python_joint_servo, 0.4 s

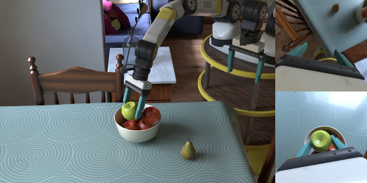R joints -1 66 17 47 -34 52 29, 879 -74 900, 35 0 -94, -13 -99 -5, 77. L joints 5 17 0 100 -10 62 0, 561 236 1061, 0 0 -100, 0 -100 0, 110. Camera 1756 827 1783, -60 -59 -53, -69 72 -2
right.servo_j([-0.014, 1.145, 0.297, 0.823, -0.588, 0.906, 0.510])
right.gripper.move(0.077)
left.servo_j([0.089, 0.297, -0.002, 1.749, -0.180, 1.086, -0.007])
left.gripper.move(0.110)

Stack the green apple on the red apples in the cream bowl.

right.servo_j([-0.010, 1.144, 0.284, 0.873, -0.595, 0.859, 0.532])
right.gripper.move(0.071)
